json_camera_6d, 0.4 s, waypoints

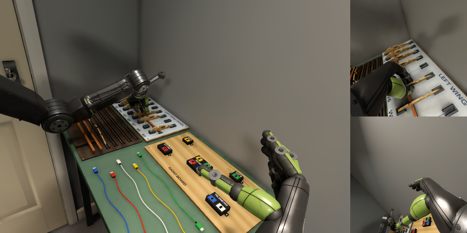R 95 57 320, -44 -53 72, 89 -36 27, 96, tips 15 -12 123, 21 106 124, 4 106 125, -13 107 122, -28 104 102. L -132 -25 967, 21 78 59, 54 41 -74, 6, tips 15 -35 124, 21 -57 124, 5 -57 123, -10 -40 66, -21 -39 59. Base. Camera 484, 9 -87 -49
{"right": {"position": [0.095, 0.057, 0.320], "rotation": [-0.119, -0.765, -0.633, 0.890, -0.364, 0.273], "gripper": 0.096, "thumb": [0.015, -0.012, 0.123], "index": [0.021, 0.106, 0.124], "middle": [0.004, 0.106, 0.125], "ring": [-0.013, 0.107, 0.122], "little": [-0.028, 0.104, 0.102]}, "left": {"position": [-0.132, -0.025, 0.967], "rotation": [0.815, -0.473, 0.335, 0.540, 0.408, -0.736], "gripper": 0.006, "thumb": [0.015, -0.035, 0.124], "index": [0.021, -0.057, 0.124], "middle": [0.005, -0.057, 0.123], "ring": [-0.010, -0.040, 0.066], "little": [-0.021, -0.039, 0.059]}, "base": [0.000, 0.000, 0.000]}

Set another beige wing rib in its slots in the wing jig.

{"right": {"position": [0.095, 0.057, 0.320], "rotation": [-0.120, -0.765, -0.633, 0.890, -0.365, 0.272], "gripper": 0.096, "thumb": [0.015, -0.012, 0.123], "index": [0.021, 0.106, 0.124], "middle": [0.004, 0.106, 0.125], "ring": [-0.013, 0.107, 0.122], "little": [-0.028, 0.104, 0.102]}, "left": {"position": [-0.159, -0.058, 0.948], "rotation": [0.891, -0.399, 0.218, 0.394, 0.436, -0.809], "gripper": 0.012, "thumb": [0.015, -0.033, 0.124], "index": [0.023, -0.059, 0.125], "middle": [0.006, -0.060, 0.125], "ring": [-0.010, -0.040, 0.065], "little": [-0.021, -0.039, 0.059]}, "base": [0.000, 0.000, 0.000]}
